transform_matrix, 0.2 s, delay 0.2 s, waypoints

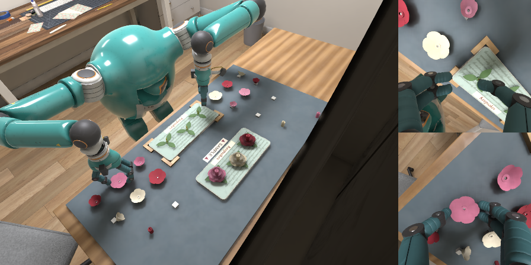R 449 -341 36, 1 1 -100, 46 89 2, 48, tips 0 -33 146, 12 32 146, -12 32 147. L 388 87 75, -3 -3 -100, 77 -63 -1, 40, tips 0 29 130, 12 -28 130, -12 -27 130. Base. Camera 947 -353 715, -52 37 -77, 65 76 -7
right matrix: -0.889 0.457 0.005 0.449 0.457 0.889 0.014 -0.341 0.002 0.015 -1.000 0.036; gripper: 0.048; thumb: 0.000 -0.033 0.146; index: 0.012 0.032 0.146; middle: -0.012 0.032 0.147
left matrix: 0.631 0.775 -0.032 0.388 0.775 -0.632 -0.026 0.087 -0.040 -0.008 -0.999 0.075; gripper: 0.040; thumb: 0.000 0.029 0.130; index: 0.012 -0.028 0.130; middle: -0.012 -0.027 0.130
base: 0.000 0.000 0.000

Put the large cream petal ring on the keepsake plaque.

right matrix: -0.889 0.457 0.006 0.450 0.457 0.889 0.011 -0.341 0.000 0.012 -1.000 0.036; gripper: 0.033; thumb: 0.000 -0.030 0.146; index: 0.012 0.031 0.147; middle: -0.012 0.030 0.147
left matrix: 0.690 0.723 -0.020 0.371 0.723 -0.691 -0.001 0.159 -0.015 -0.014 -1.000 0.075; thumb: 0.000 0.029 0.129; index: 0.012 -0.027 0.130; middle: -0.012 -0.028 0.130
